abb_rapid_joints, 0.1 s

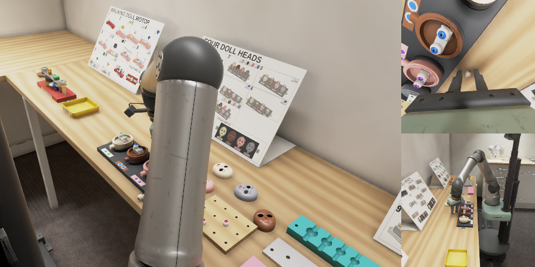R joints -35 30 26 94 -25 64 119, 381 404 18, 11 -13 -98, 75 67 0, 28. Torso joints 326. Base. Camera -97 -204 558, 60 61 -52, 73 -68 5
MoveAbsJ [-34.8,29.9,26.2,93.9,-24.9,64.3,118.6], vmax, fine, tool0;
g_MoveTo 28.1;
Set_torso [325.6];
Set_base [0.0,0.0,0.0];

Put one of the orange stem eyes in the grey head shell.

MoveAbsJ [-40.5,32.4,21.7,89.6,-26.8,71.4,133.6], vmax, fine, tool0;
